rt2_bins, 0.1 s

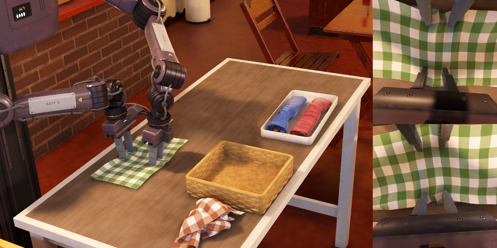R 327 111 15, 16 1 -99, 6 -100 0, 33. L 433 117 16, -15 -1 -99, -6 100 0, 33. Base. Camera 1331 -1138 905, -47 76 -45, 86 50 -6

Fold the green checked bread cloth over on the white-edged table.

0 128 128 128 128 128 128 190 128 128 128 128 128 128 190 128 128 128
